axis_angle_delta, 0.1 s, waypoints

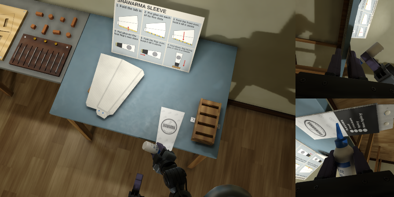R 435 49 850, 64 26 -72, -72 52 -45, 39. L 331 131 750, 96 -28 0, 0 0 100, 20. Base. Camera 213 92 2091, 35 -1 -94, -3 -100 0

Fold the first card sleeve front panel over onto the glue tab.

right position: 5.4 -3.0 -1.0; rotation: -0.74 -0.28 0.61 34.9; gripper: 0.1
left position: -0.1 -6.7 0.1; rotation: -0.94 0.21 0.28 0.9
base: 0.0 0.0 0.0
